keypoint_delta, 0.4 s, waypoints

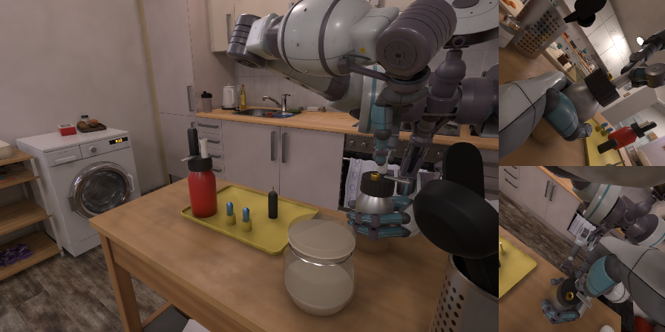R 280 189 561, -1 100 1, 47 0 88, 4, tips 22 45 152, 30 65 154, 6 73 154. L 237 327 557, -93 8 35, 35 -1 93, 44, tips 22 -22 152, 30 -89 154, 6 -82 153. Base. Camera 409, -1 34 94, 100 3 0

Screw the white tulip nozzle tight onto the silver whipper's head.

R503500502494500519509500483t500509498i499496498m501496499 L499503499495500486506499515t497486498i499510498m500500500 B500500500
